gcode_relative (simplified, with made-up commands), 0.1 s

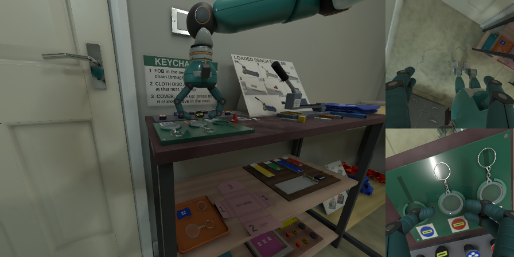R 406 -346 28, 1 0 -100, 61 79 0, 50, tips 0 -34 131, 12 34 132, -12 32 131. L 374 232 271, 0 0 -100, 0 -100 0, 126, tips 0 75 145, 12 -74 147, -12 -74 147. Base. Head -46 15. Camera 163 -67 97, 67 -69 -25, -72 -70 0

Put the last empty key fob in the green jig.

T1 G91 G1 X-1.2 Y-15.6 Z6.4 A0.0 B0.1 C5.7 S49.7
